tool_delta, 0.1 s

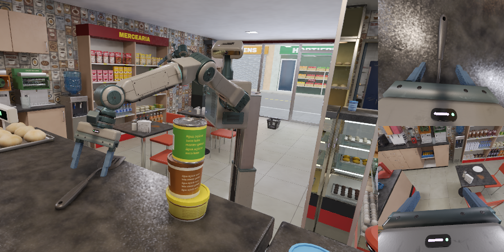R -198 -4 1966, -70 50 51, 58 -1 81, 110. L -267 292 624, -22 94 -27, -98 -20 10, 77. Camera 337, 1 24 97, 100 -5 0

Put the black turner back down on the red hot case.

R500500500500500500500 L491488455500505500514
